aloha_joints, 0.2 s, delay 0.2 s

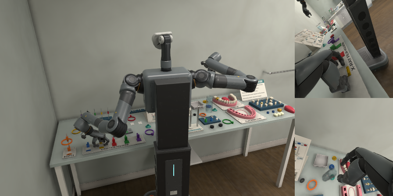R joints -41 76 47 140 65 -75 49, 419 -431 1182, 0 1 -100, 95 -32 0, 17, tips 17 23 124, 26 69 125, 6 44 75, -13 40 67. L joints -53 21 38 117 84 -98 -111, 83 456 867, 2 -2 -100, -25 97 -3, 18, tips 17 -23 107, 26 -70 109, 6 -44 65, -13 -41 58. Torso joints 767. Base. Camera -1190 234 1754, 91 -8 -40, -11 -99 -4
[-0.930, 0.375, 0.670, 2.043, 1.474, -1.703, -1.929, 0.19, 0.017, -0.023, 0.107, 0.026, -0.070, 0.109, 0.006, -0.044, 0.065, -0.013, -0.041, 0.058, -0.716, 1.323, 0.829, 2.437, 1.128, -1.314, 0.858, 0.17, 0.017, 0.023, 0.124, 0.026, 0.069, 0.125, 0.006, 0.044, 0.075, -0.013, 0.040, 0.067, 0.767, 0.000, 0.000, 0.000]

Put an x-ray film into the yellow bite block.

[-0.915, 0.379, 0.653, 2.021, 1.459, -1.690, -1.935, 0.04, 0.018, -0.025, 0.106, 0.026, -0.066, 0.108, 0.006, -0.044, 0.065, -0.013, -0.041, 0.058, -0.715, 1.327, 0.827, 2.437, 1.128, -1.314, 0.862, 0.17, 0.017, 0.023, 0.124, 0.026, 0.068, 0.125, 0.006, 0.044, 0.075, -0.013, 0.040, 0.066, 0.767, 0.000, 0.000, 0.000]
